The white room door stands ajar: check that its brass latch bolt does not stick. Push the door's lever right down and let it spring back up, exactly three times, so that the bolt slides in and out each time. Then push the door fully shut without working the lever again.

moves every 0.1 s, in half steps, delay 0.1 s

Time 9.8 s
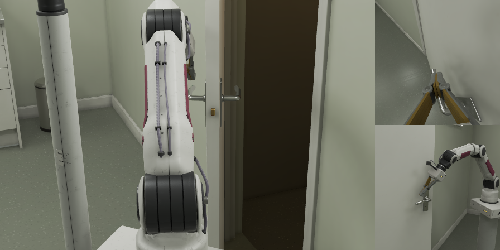C523 R498635685527578556596481480000

R543468457511514483500
R538478461510512487500
R536488472504506491500
R540494480501500496500
R555500484497492498500
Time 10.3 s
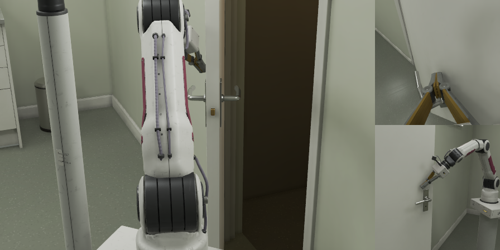C523 R507627676541569560591472470000

R579500480495490496500
R595500477492486497500
R607500476491484496500
R614500476491482496500
R616500480492482494500
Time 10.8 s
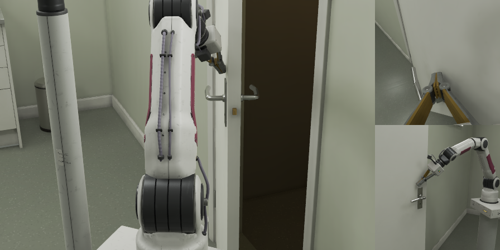C523 R526627671536571561593469481000

R614498486494484495500
R611498490492484497500
R604498492492486497500
R599498495492486497500
R591500499494486495500
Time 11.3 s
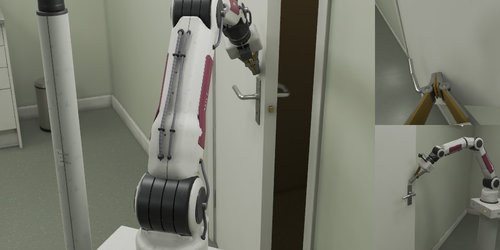C523 R549627668530573561594466494000

R586502500495486496500
R577500501497488498500
R573500503497490498500
R568498504497490498500
R561500506497492498500
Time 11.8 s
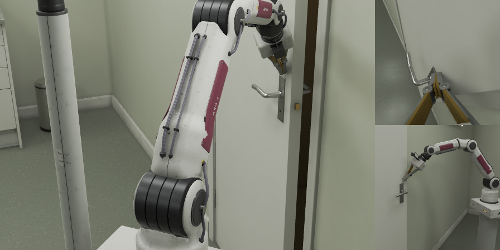C523 R569627668525575561593464506000

R554500506497492498500
R545500507
R537500508
R531500509
R524500508500500500500
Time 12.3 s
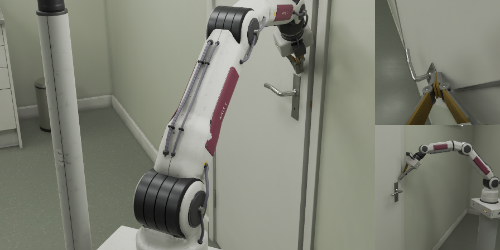C523 R581627669523576560592463512000

R520500507
R523500510
R527500511
R529500512
R529500512
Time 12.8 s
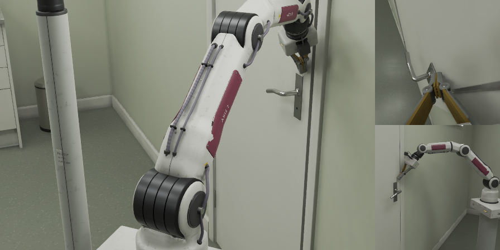C523 R583627670521577560593465512000

R530500513
R535500514
R535500514
R524500511
hold
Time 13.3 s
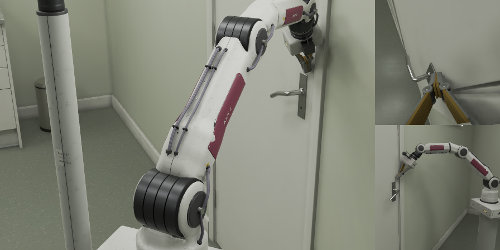C523 R586627671522577560593464513000

hold
hold
R496498499
R471494488
R437488474
R410486463501500498540
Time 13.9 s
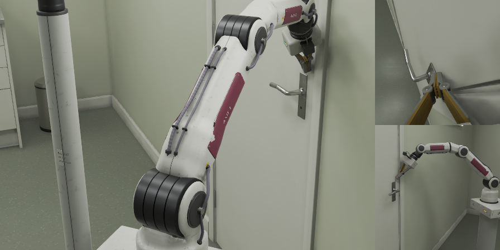C523 R584626670523576560592463512000

R399484458500500500540
R397486457500500500540
R408486462497500500540
R422488468497500500540
R441492475497500500540
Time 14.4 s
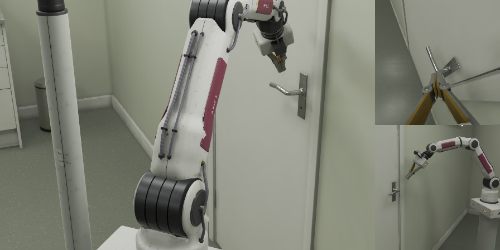C523 R562623661523576561592462512016

R455494480499500502540
R476496489499500502540
R489500494499500502540
R498500499500500500540
R500500500500500500540
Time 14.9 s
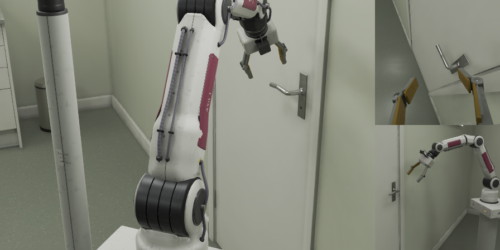C523 R554622658523576560592463512098

R500500500500500500533
hold
hold
hold
hold
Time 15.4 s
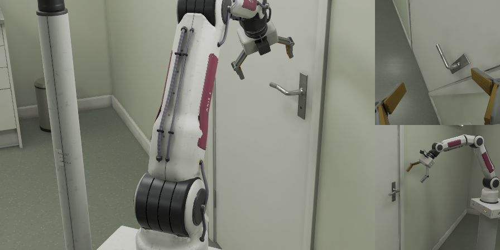C523 R554622658523576560592463512144

hold
hold
hold
hold
hold
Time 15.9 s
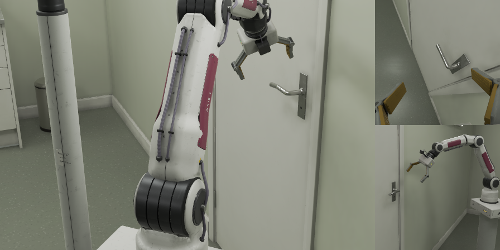C523 R554622658523576560592463512144

done
